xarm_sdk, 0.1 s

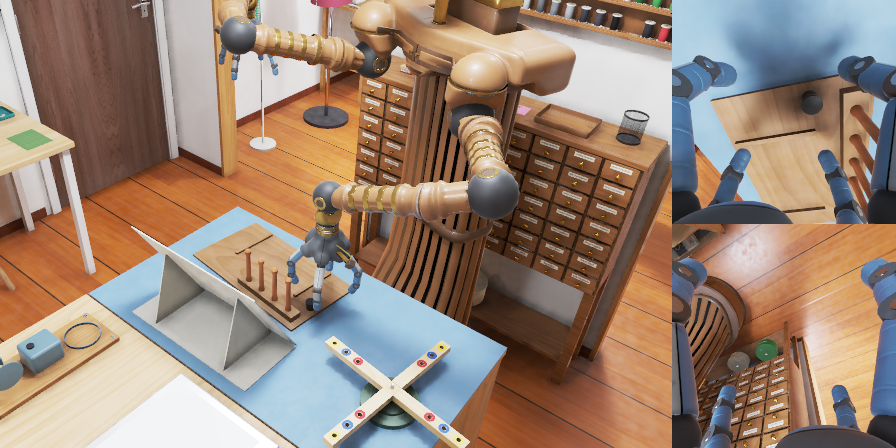R 321 -689 322, 1 0 -100, -78 -63 -1, 195, tips 0 -110 179, 109 0 179, 0 109 179, -109 0 179. L 546 264 81, 0 0 -100, 67 74 0, 141, tips 0 85 179, 77 0 179, 0 -76 179, -79 0 179. Base. Camera 1245 1352 1204, -45 -68 -58, -85 52 5
right.set_servo_cartesian([320.7, -689.5, 321.9, -179.6, -0.3, -51.1])
right.set_gripper_position(850)
right.move_thumb(0.0, -109.6, 178.9)
right.move_index(109.4, 0.0, 179.0)
right.move_middle(0.0, 109.4, 179.0)
right.move_ring(-109.4, 0.0, 179.0)
left.set_servo_cartesian([545.7, 263.9, 81.3, 179.9, 0.1, 137.9])
left.set_gripper_position(615)
left.move_thumb(0.0, 85.1, 179.2)
left.move_index(77.0, -0.5, 178.9)
left.move_middle(0.2, -75.9, 178.8)
left.move_ring(-78.9, -0.5, 179.2)
base.move(0.0, 0.0, 0.0)

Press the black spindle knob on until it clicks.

right.set_servo_cartesian([320.7, -689.5, 321.8, -179.6, -0.4, -51.1])
left.set_servo_cartesian([554.0, 263.6, 81.6, 179.9, 0.2, 137.8])
left.set_gripper_position(538)
left.move_thumb(0.0, 76.6, 179.2)
left.move_index(65.0, -0.5, 178.9)
left.move_middle(0.2, -64.0, 178.8)
left.move_ring(-67.9, -0.5, 179.2)
